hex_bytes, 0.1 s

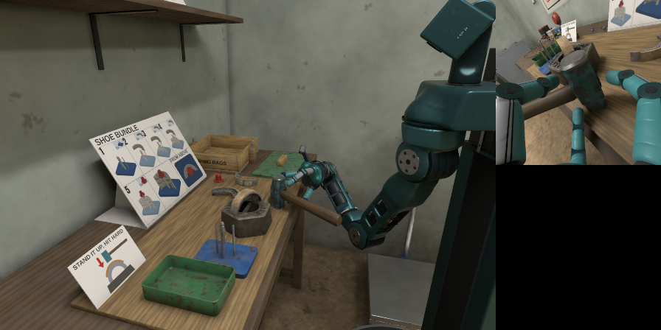R 115 428 926, -79 19 -58, -21 81 55, 68, tips 0 -38 152, 44 25 153, -33 19 153. Base. Camera 501, -1 35 94, 100 2 0

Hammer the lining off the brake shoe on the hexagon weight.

8157E17718008008008A0800800800800800800800800800800800800
